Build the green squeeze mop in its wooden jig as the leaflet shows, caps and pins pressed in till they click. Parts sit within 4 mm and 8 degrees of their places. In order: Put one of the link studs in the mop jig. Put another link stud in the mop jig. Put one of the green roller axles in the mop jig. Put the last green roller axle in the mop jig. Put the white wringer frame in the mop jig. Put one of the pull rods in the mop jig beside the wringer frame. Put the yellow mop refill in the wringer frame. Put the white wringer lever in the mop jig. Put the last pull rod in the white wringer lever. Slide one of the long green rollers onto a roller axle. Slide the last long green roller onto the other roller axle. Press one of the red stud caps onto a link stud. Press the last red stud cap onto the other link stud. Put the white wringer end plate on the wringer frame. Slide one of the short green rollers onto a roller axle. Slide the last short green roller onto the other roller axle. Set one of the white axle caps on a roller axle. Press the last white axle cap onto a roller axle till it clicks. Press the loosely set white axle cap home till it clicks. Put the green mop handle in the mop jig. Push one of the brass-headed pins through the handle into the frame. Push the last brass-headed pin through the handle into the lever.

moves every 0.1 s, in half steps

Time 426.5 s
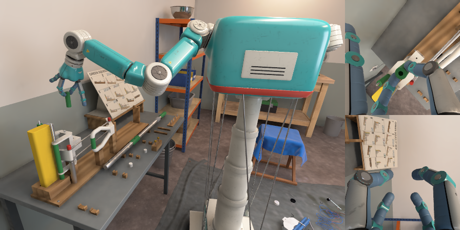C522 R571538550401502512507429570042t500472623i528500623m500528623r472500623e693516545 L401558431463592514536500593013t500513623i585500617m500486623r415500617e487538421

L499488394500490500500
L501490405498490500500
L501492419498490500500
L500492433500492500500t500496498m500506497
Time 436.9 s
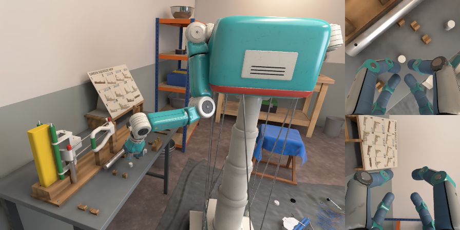C522 R571538550401502512507429570042t500472623i528500623m500528623r472500623e693516545 L461628439478589540527467590019t500519620i513500618m500487618r487500618e534574453

Lt500508503
L498502500
L493518507
L485538516i501500500m500499500r499500500
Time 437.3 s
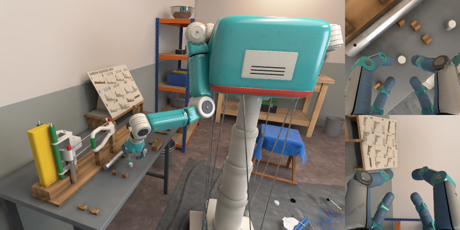C522 R571538550401502512507429570042t500472623i528500623m500528623r472500623e693516545 L461630440478589540528467590039t500527623i526500623m500474623r474500623e534575454

L482550521
L483552523
L489542518
L492528511
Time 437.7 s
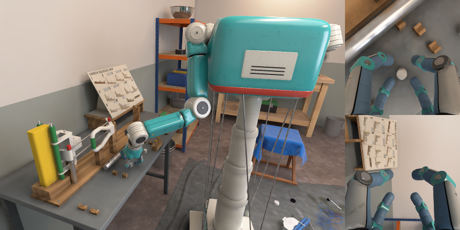C522 R571538550401502512507429570042t500472623i528500623m500528623r472500623e693516545 L458641445478589540528467590040t500527623i527500623m500474623r473500623e530576456

L493514505
hold
hold
L500500498
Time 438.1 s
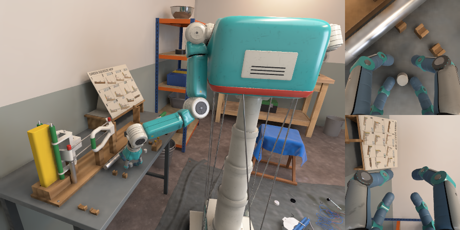C522 R571538550401502512507429570042t500472623i528500623m500528623r472500623e693516545 L457643445478589540528467590040t500527623i527500623m500473623r473500623e529576457

hold
hold
hold
L502498498
